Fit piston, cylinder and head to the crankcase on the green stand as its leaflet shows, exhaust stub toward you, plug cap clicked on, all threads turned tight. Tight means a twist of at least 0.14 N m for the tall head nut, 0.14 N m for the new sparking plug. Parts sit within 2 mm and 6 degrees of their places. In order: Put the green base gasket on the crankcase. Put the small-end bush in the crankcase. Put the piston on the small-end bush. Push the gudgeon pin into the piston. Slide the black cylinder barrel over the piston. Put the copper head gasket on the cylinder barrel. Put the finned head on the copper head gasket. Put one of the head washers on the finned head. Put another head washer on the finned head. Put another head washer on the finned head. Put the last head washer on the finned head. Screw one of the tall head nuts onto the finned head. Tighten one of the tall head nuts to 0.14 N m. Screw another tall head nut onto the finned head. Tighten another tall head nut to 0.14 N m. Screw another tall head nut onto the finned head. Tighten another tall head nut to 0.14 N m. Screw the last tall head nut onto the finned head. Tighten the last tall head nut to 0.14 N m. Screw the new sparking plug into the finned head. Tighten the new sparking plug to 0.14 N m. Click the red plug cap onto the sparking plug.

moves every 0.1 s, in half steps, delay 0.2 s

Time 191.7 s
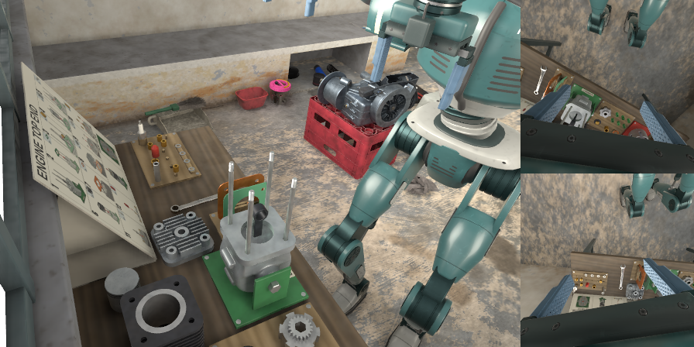C539 R518566472500600499572499431110e541530540 L563574394501600499572499430110e618537346

hold
B503499498
B512497491
B525493483
B536490475
B546487468
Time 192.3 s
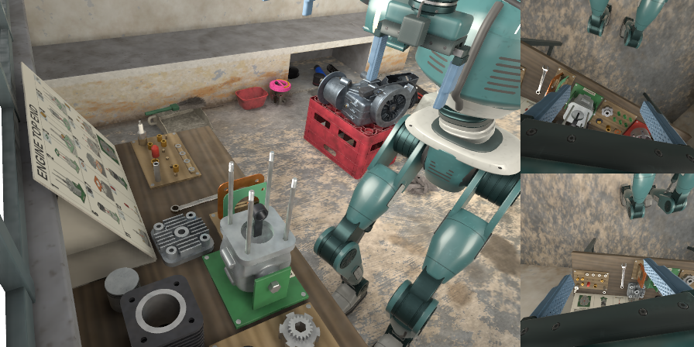C539 R515565472500600499571499429110e540530540 L559574393500600499571499429110e615537345

B552485463
B557483459
B560482457
B560482457
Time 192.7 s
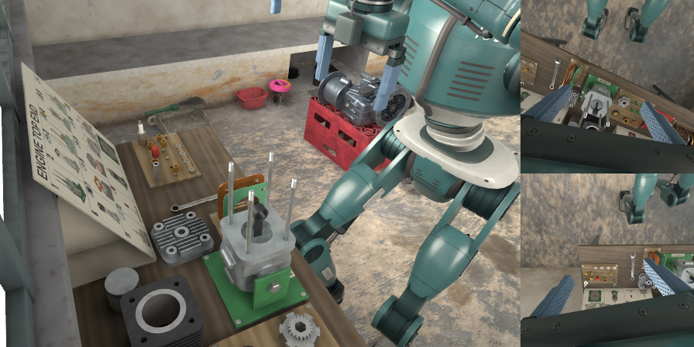C539 R499566473500600499563499422110e531530538 L534574390500600499563499422110e588537337

B558483459
B552485463
B545487468
B536489474
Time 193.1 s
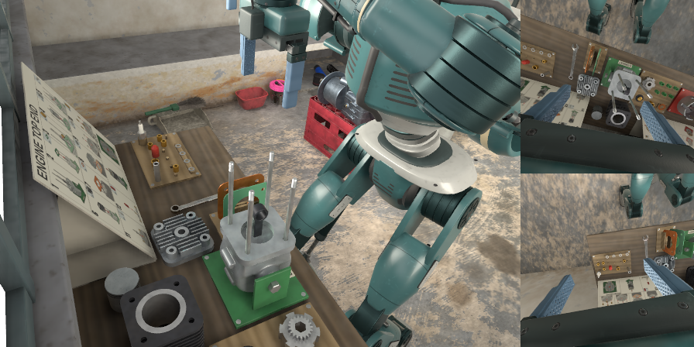C539 R477566477500600499552499415110e519530538 L502574390501600499552499415110e548537330

B526493481
B514496489
hold
hold
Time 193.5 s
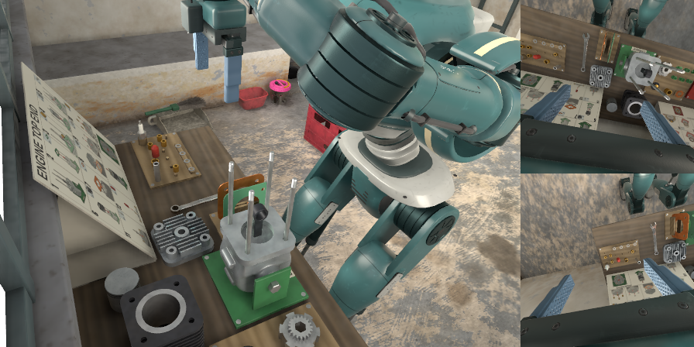C539 R466566481501600499546499411110e511530538 L484574392501600499546499411110e523537329

hold
hold
hold
hold
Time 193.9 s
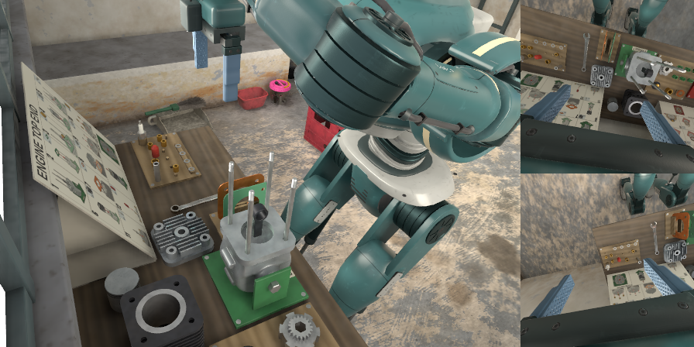C539 R467566481500600499546499411110e511530538 L485574393500600499546499411110e521537329

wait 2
R500504497496504499500
R501510496492508497500
R503514492487512496500
R503516486484516493500e504516510
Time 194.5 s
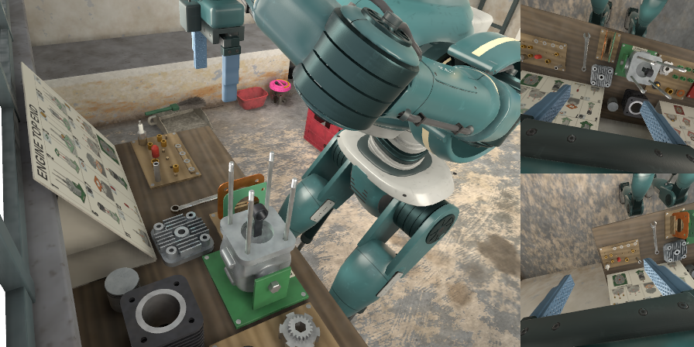C539 R467566481501600498545498411110e511530539 L485574393500600499546499411110e521537329

R503520483482518490500
R504524479477522489500
R506524472473526487500
R507524465470528482500e497540514
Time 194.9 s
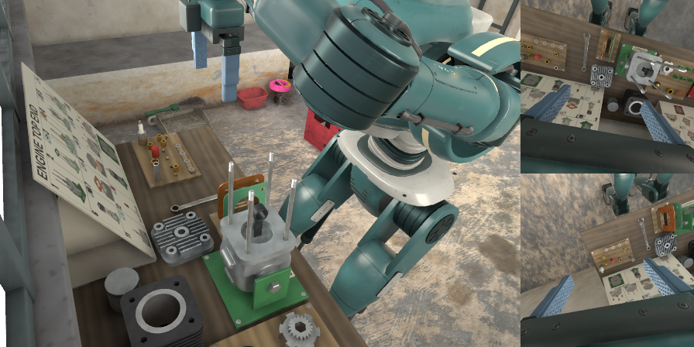C539 R467570478505599486534485407110e511534541 L485574393500600499546499411110e521537329

R507524459469528477500e489550514
R507520453469528474500e489546511
R510516448469530472500e487544507
R511514441470530467500e483544506
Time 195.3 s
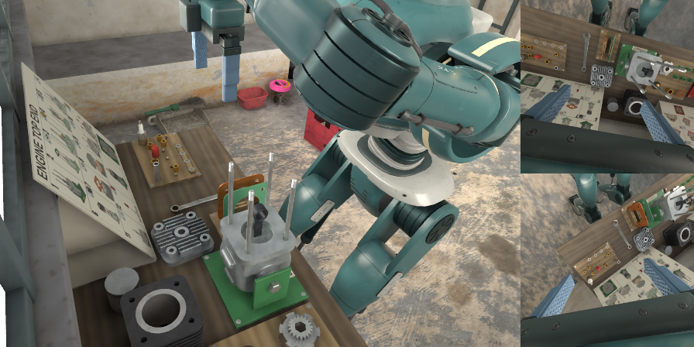C539 R468575470513592463511462408110e511543544 L485574393500600499546499411110e521537329

R511510438472528463500e477546503
R513506436473526459500e473544499
R514500435475526458500e473542496
R516496434477524455500e473532493
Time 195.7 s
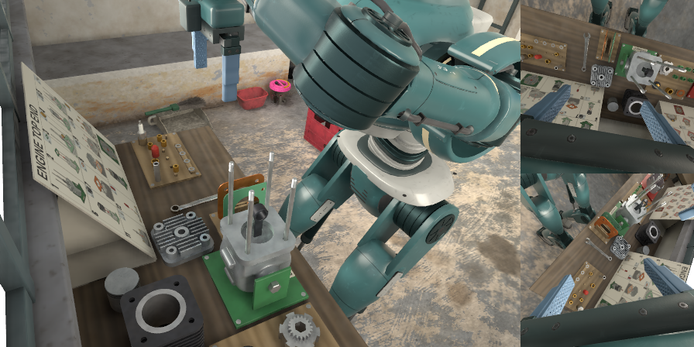C539 R470578457523576439479443420110e507553545 L485574393500600499546499411110e521537329

R517494435482520453500e469526491
R517494441487518453500e466524489
R517492443492516455500e466520489
R519492448494514455500e468514487
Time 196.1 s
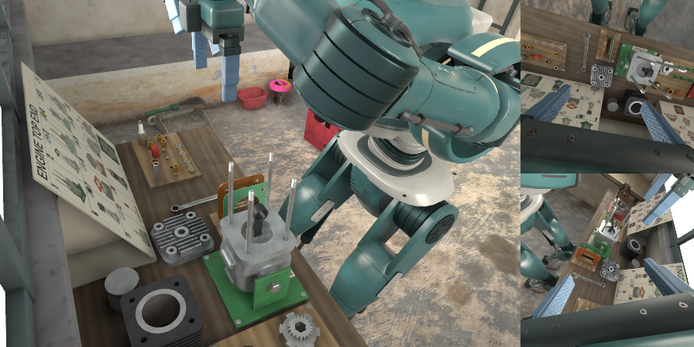C539 R474578443534555423446444437110e500561544 L485574393500600499546499411110e521537329

R517492449497512458500e470510484
R514494455500512460500
R513496462502510465500
R514496466503508466500
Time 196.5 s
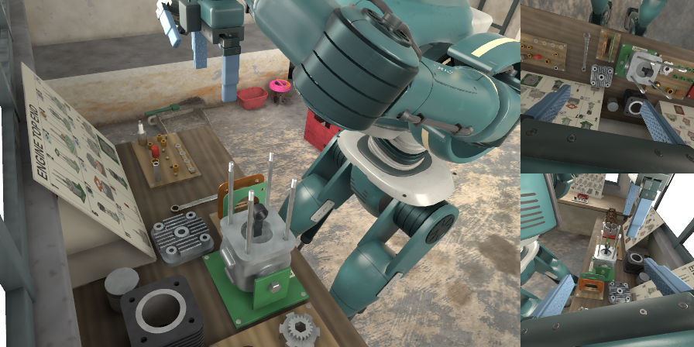C539 R477576430541538417424464446110e493564541 L485574393500600499546499411110e521537329

R511498472504508470500e483498489
R509500477504508476500e484498490
R507502482504506482500e487500493
R506502486504504484500e490492493 Le501500501
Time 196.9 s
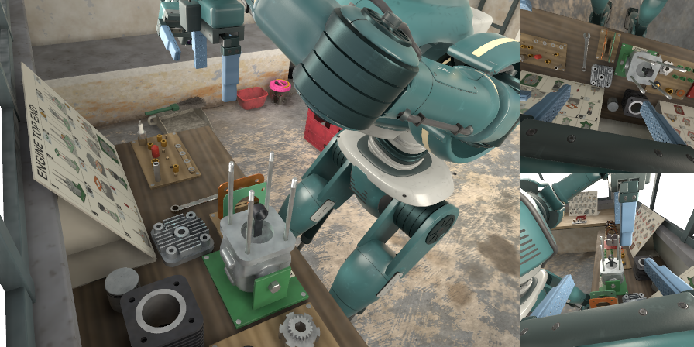C539 R480575422544529415414487451110e487565538 L485574393500600499546499411110e521537329

R503500492503502489500
R503498494501502493500
R500500497
hold
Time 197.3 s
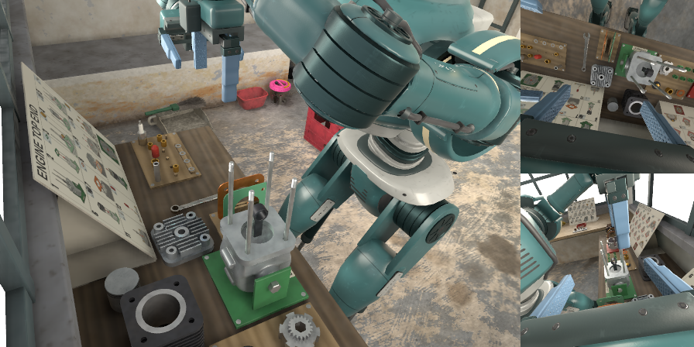C539 R481575419545526414411499454110e485564536 L485574393500600499546499411110e521536329

hold
L501498501500498500500
L508490503500484500500e513472501
L514482506500470500500e521458501
L518482507500464500500e518466501
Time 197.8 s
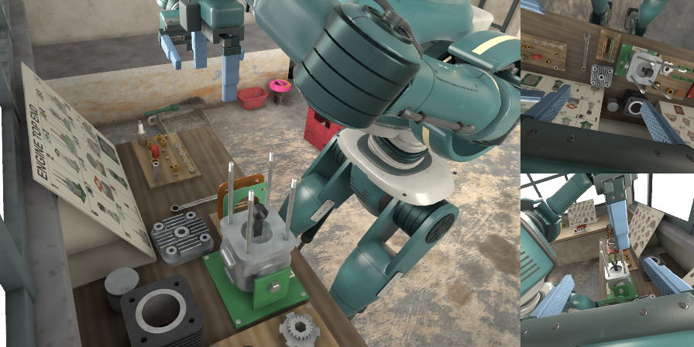C539 R481575419544526414411500454110e485564536 L485574393500600499546499411110e521536329

L521484507500464500460
L524490507501464499460
L525494509501464499460
L524502507500462500460
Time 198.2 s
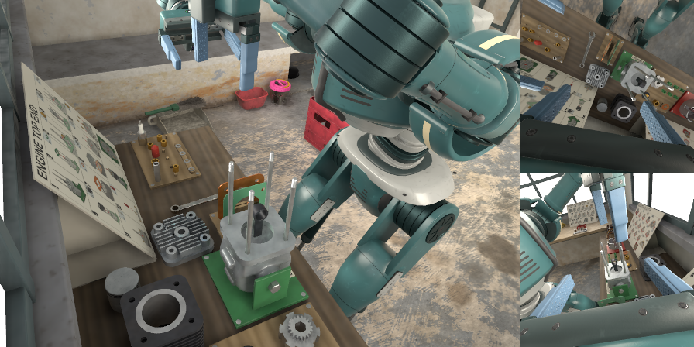C539 R481575419544526414411500454110e485564536 L488570394500600499567499426107e525529329

L523510509500462500460
L520518509500464500460
L516522507500464500460
L513524504501464499468
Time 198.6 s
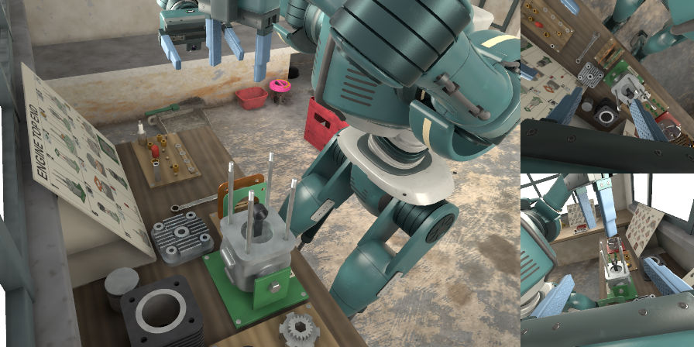C539 R481575419544526414411500454110e485564536 L494571396500600499586499448071e528526329

L511526503501464499500e510492499
L511526503500464500500
L510526504500464500500
L507526504500464500500
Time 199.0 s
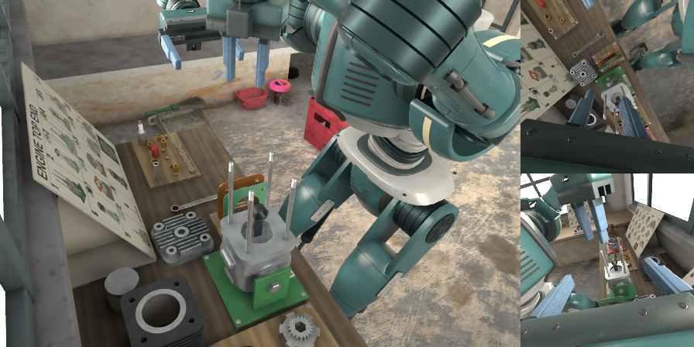C539 R481575419544526414411500454110e485564536 L497576396501600500597499474035e529525328

L506526503500464500500
L506528503500464500500
L504528501501462499500
L504528501501462499500
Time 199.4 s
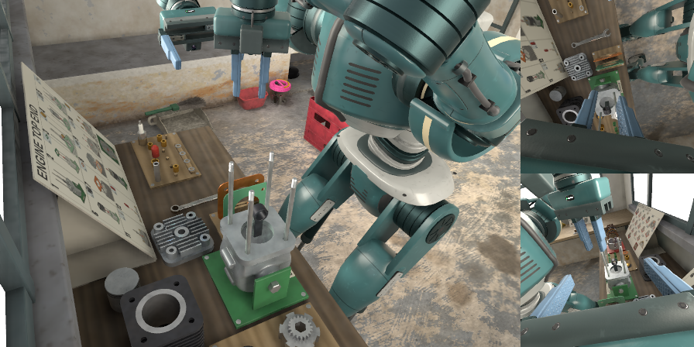C539 R481575419544526414411500454110e485564536 L499582397500600500600500502030e530524329

L504528501500464500500
L506526503500464500500
L506526503500464500500e501490507
L503528500500464500500e501490507
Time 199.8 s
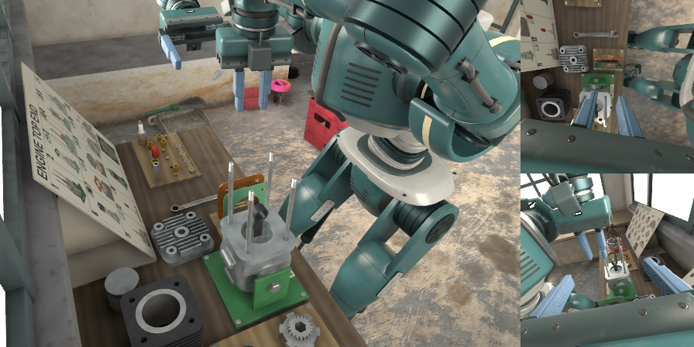C539 R481575419544526414411500454110e485564536 L500588397501600500595499531030e530523329

L501528501500464500500
L503528503500464500500
L504528501500464500500
L504528501500464500500
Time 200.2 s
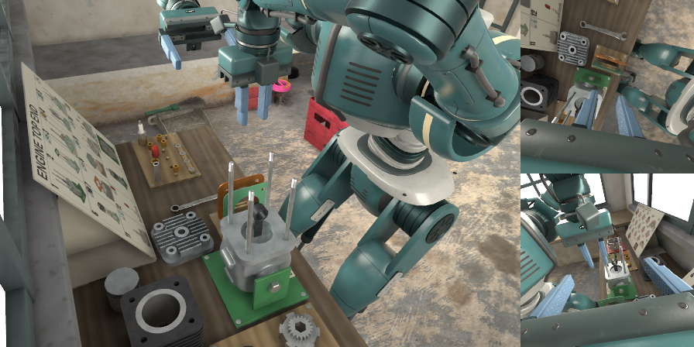C539 R481575419544526414411500454110e485564536 L501594398500600500583500556030e530522330

L501528501500464500500
L501528501500464500500
L501528501500462500500
L503528500500462500500
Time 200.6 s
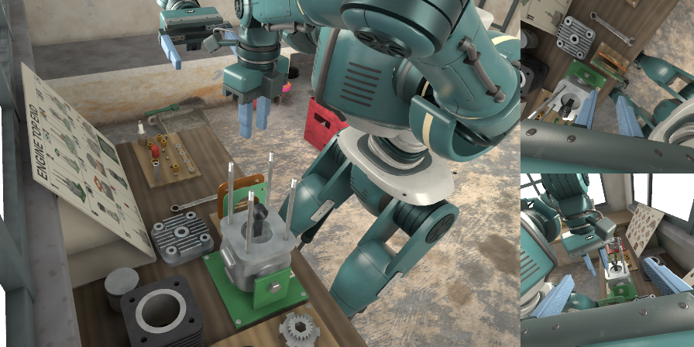C539 R481575419544526414411500454110e485564536 L501601398500600500564500577030e529521332

L503528500500464500500e497492514
L501528501500464500500e496492516
L501528501500464500500e493496516
L501528501501464499500e493498516
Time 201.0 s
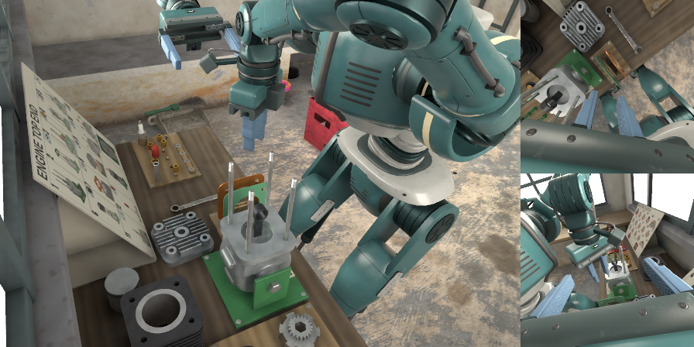C539 R481575419544526414411500454110e485564536 L502607398500600500539500592030e528520335

L501528501501464499500
L501528501500464500500
L501526501500464500500
L501528501500462500500
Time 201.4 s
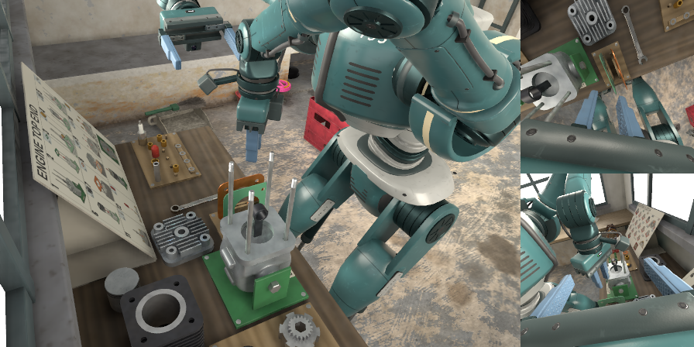C539 R481575419544526414411500454110e485564536 L502614398500600501512499599030e526520338

L500528500499462499500
L500528500499464499500
L500528500500464500500
L501528501500464500500
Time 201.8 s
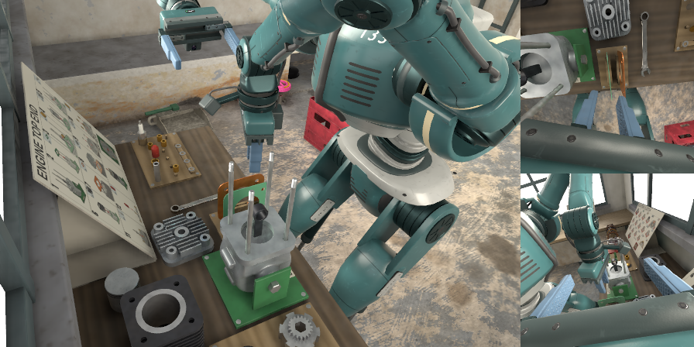C539 R481575419544526414411500454110e485564536 L502620398500600500483500598030e524519343

L501526501500466500500
L500516500500480500500
L500504500500494500500
L500500500
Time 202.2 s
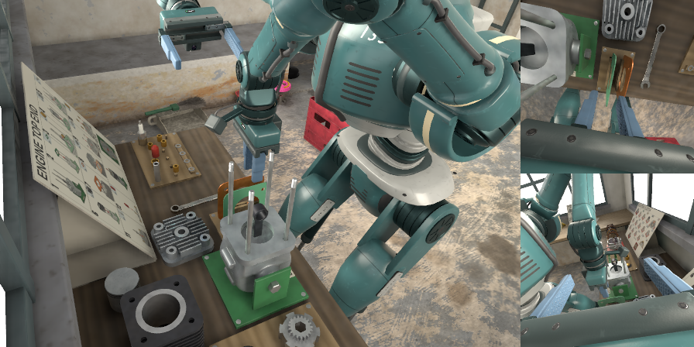C539 R481575419544526414411500454110e485564536 L502626398500600500456500590030e522519347

hold
L500502500500500500488
L496516501
L493530504
L490536504497500500500
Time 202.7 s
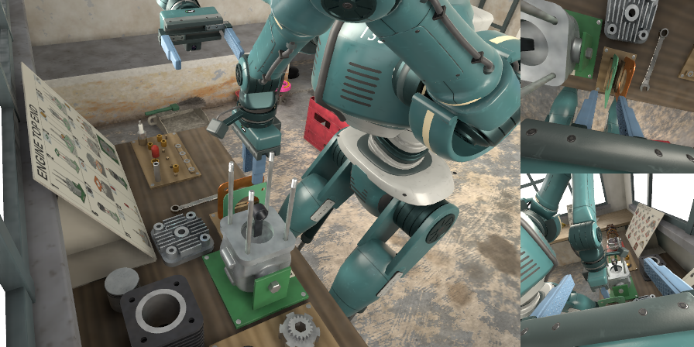C539 R481575419544526414411500454110e485564536 L502627398500600500454500589030e522519348

L493538504
L496534501
L497528500
L500518500
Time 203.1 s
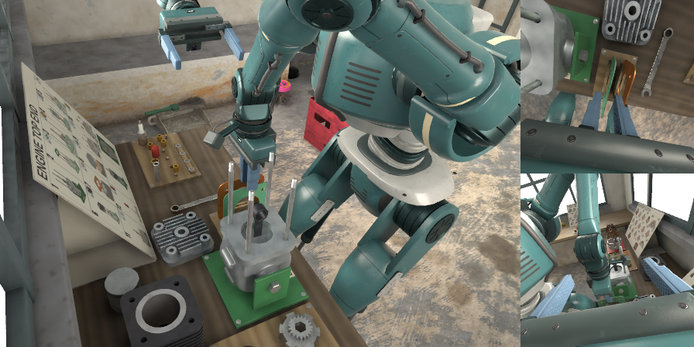C539 R481575419544526414411500454110e485564536 L500634399500600499454501589018e518524352

hold
hold
L500500500500500500482
L500500500
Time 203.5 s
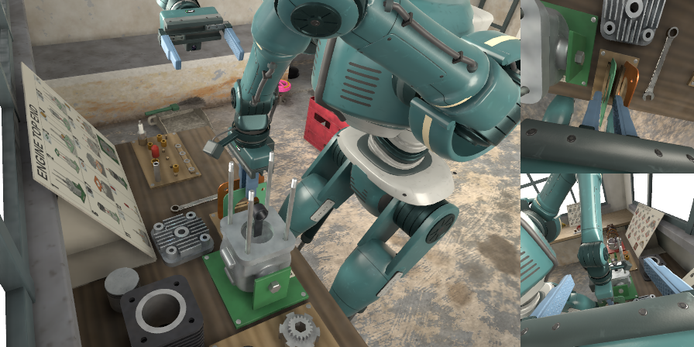C539 R481575419544526414411500454110e485564536 L500638399500600499454501589018e516526354

hold
hold
hold
hold
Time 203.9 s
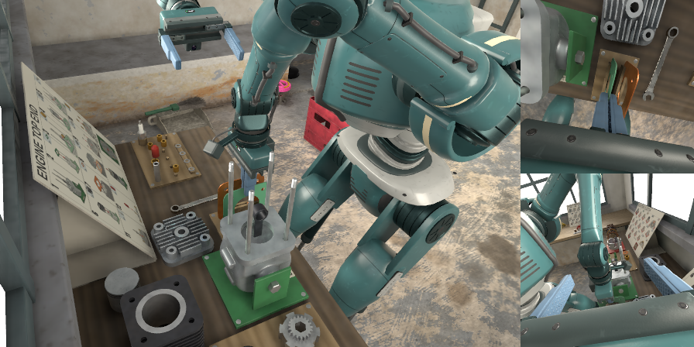C539 R481575419544526414411500454110e485564536 L500638399500600499454501589001e516526354

L500478500
L500452497
L501430487
R501500499 L504414479
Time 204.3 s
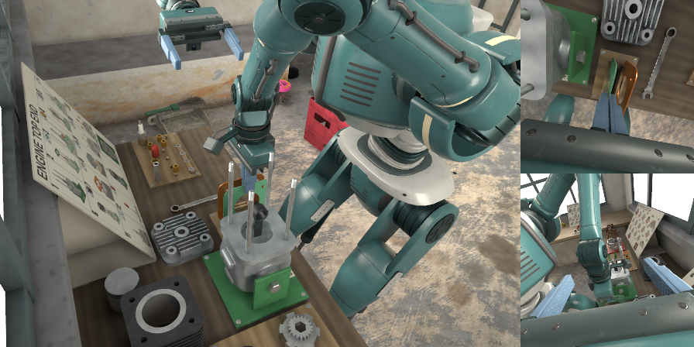C539 R481575419544526414411500454110e485564536 L500635399500600499454501589001e517525353

R507500487 L507404467
R514502475 L506402460
R521504465 L507404456500500500500
R523502460 L509406455
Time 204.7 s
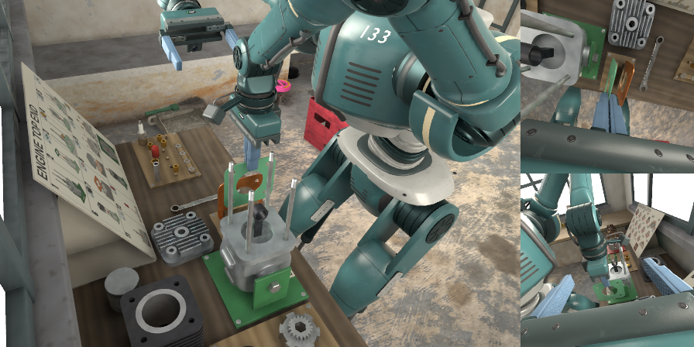C539 R482575417544526414411500454110e484564535 L501615394500600499454501589001e527516342

R520500463 L509416458501500501500
R516502470 L507428462506500503500
R510502484 L506446469514500509500
L506458475525500514500e574518435
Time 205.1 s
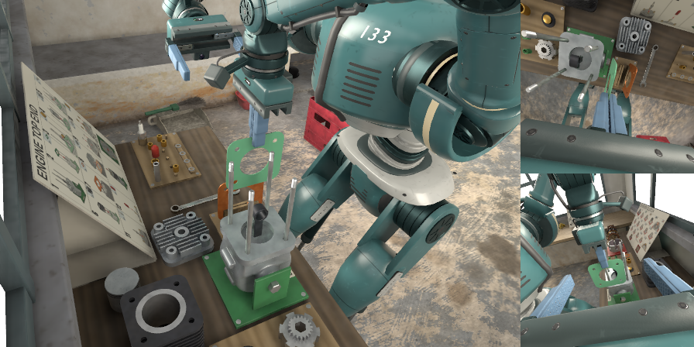C539 R487576409544526414411500454110e478563530 L503595384498600501454498589001e543511329

R500500500 L506464475530500516500
L507466473531500517500
L506468475534500517500
L507468473534500517500
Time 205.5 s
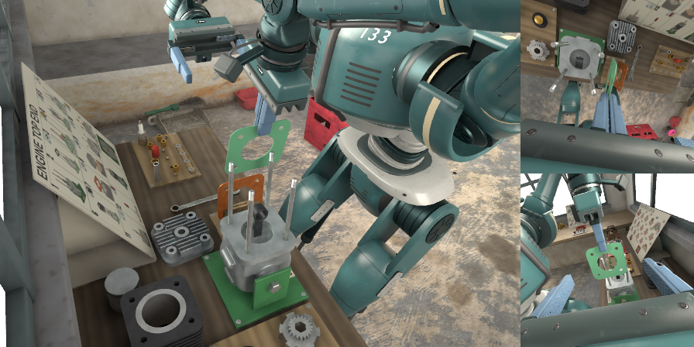C539 R487576408544526414411500454110e476563529 L504586378488597520455476586001e559515315

L507470473531500517500
L506470472531500517500
L506470472534502517500
L507472470531502517500
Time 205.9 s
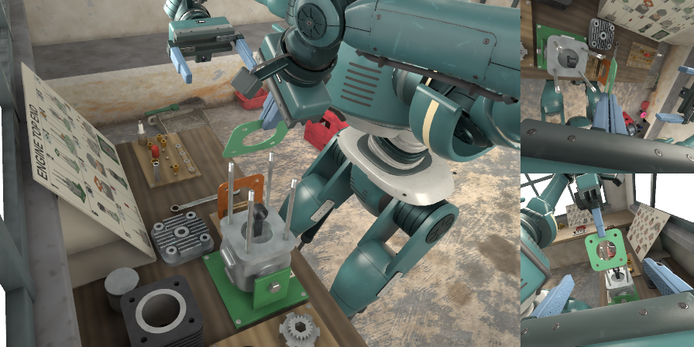C539 R487576408544526414411500454110e476563529 L506579373476586544460450577001e575528302

L507476467531500517500
L509480466534500517500
L510492465534500517500
L507504465531500517500
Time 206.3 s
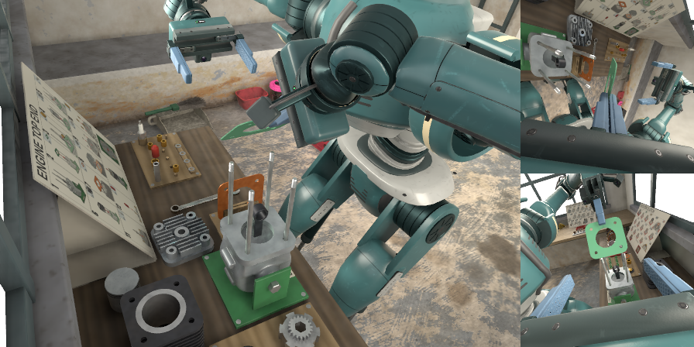C539 R487576408544526414411500454110e476563529 L507573366466569564469427561001e590544296

L506520469531500517500
L506532477534500517500
L504540484534500517500
L503542489531502517500
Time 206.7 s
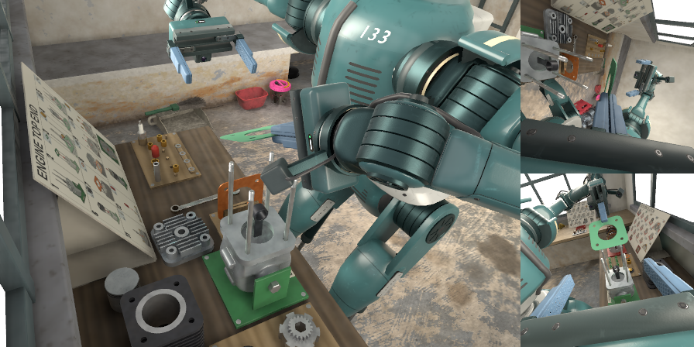C539 R487576408544526414411500454110e476563529 L509575359459545579480411540001e603558296

L501544493532502518500
L501544496532500518500
L500542497530500516500
L499536499525500514500
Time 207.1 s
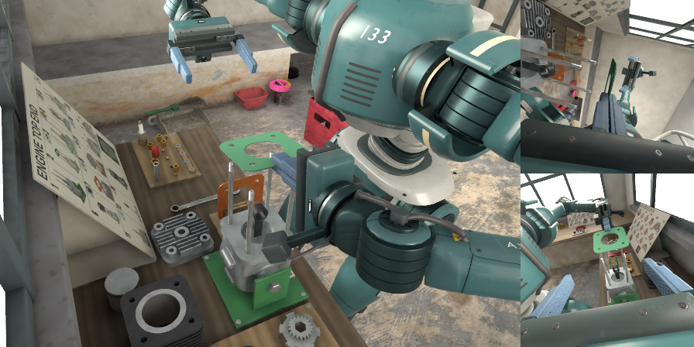C539 R487576408544526414411500454110e476563529 L509585356455518588492402516001e608564297

L500520500516500510500
hold
L501500501
hold
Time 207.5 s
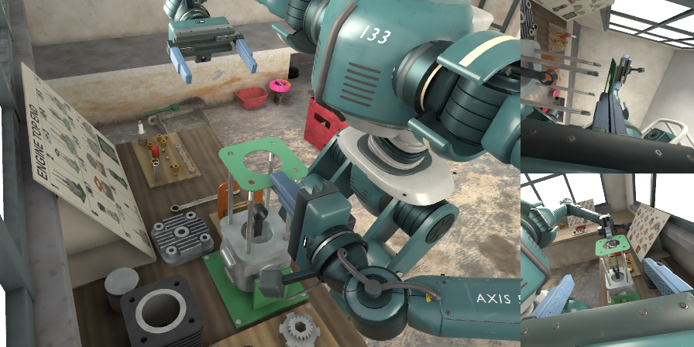C539 R487576407544526414411500454110e476563529 L509591356454500589500400500001e605566296

L500502500
L500514506
L500528508
L500532506
L501530501
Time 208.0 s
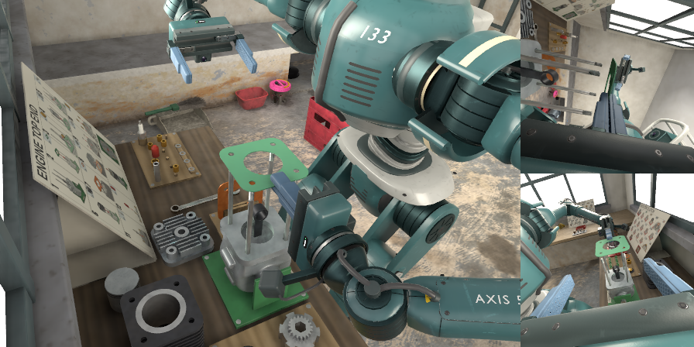C539 R487576408544526414411500454110e476563529 L510593356454500589500400500001e605566296

L500528500
L500526500
L500516500
hold
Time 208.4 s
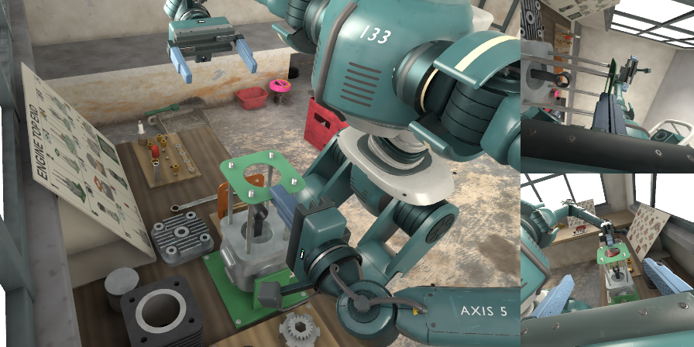C539 R487576408544526414411500454110e476563529 L510599357454500589500400500001e602567295

hold
L500518500
L500538500
L500552500
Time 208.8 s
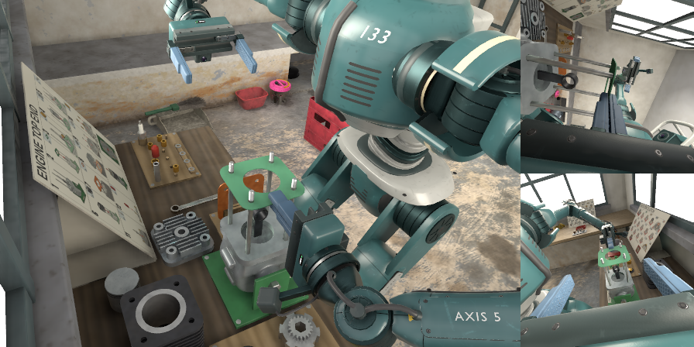C539 R487576408544526414411500454110e476563529 L510601357454500589500400500001e601567295

L500556500
L500560500
L500558500
L499554499
